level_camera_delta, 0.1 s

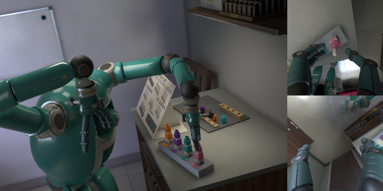R -223 486 920, 0 100 0, 38 0 93, 126, tips 0 -75 146, 12 74 147, -12 74 147. L 117 693 1146, 3 100 1, -12 2 -99, 50, tips 0 34 145, 12 -32 146, -12 -34 147. Base. Camera 832, -5 37 93, 99 14 0

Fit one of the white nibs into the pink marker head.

R500500500 L501538499499501503501t500500500i500500500m500500500 B500500500
